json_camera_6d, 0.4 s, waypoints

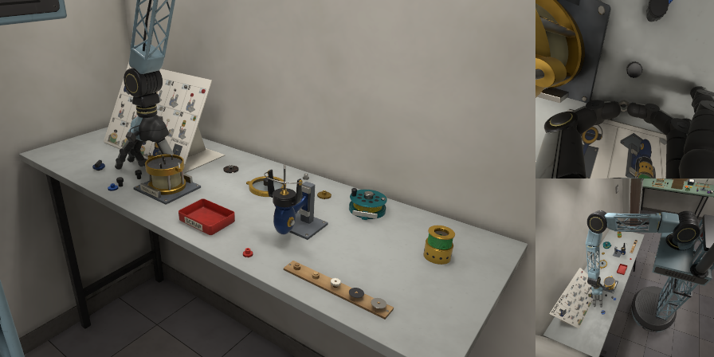R -357 -31 1459, 0 90 44, -92 -18 36, 10, tips 0 -19 158, 30 111 167, 0 14 160, -30 111 167. Base. Camera 619, 0 -90 -44
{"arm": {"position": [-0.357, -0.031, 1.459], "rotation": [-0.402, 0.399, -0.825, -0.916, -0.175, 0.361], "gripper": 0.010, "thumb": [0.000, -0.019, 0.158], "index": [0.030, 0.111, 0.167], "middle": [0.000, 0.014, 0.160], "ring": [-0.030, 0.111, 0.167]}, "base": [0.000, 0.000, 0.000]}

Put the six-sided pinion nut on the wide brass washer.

{"arm": {"position": [-0.357, -0.048, 1.450], "rotation": [-0.402, 0.398, -0.825, -0.916, -0.171, 0.364], "gripper": 0.000, "thumb": [0.000, -0.015, 0.156], "index": [0.030, 0.101, 0.173], "middle": [0.000, 0.010, 0.158], "ring": [-0.030, 0.101, 0.173]}, "base": [0.000, 0.000, 0.000]}
